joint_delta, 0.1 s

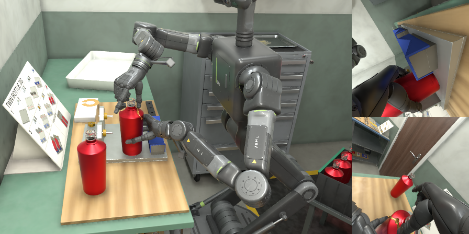R joints 103 16 -85 106 61 -62 55, 460 116 230, 15 14 -98, 70 68 21, 72, tips 15 -12 123, 15 106 124, 6 44 74, -10 40 66, -22 39 59. L joints 26 47 -46 132 21 -33 -52, 451 75 98, 95 -13 -30, 14 99 3, 69, tips 17 -4 125, 21 -90 128, 4 -86 126, -13 -90 121, -27 -102 104. Torso joints 249. Base. Camera 554 1194 762, -21 -86 -46, -98 21 5

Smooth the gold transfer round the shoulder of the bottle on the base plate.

R489501494503485505505500t500500500i500500500m500500500r500500500l500500500 L500501500500502501501485t498450491i498525500m500523494r500500500l501503501 B500500500
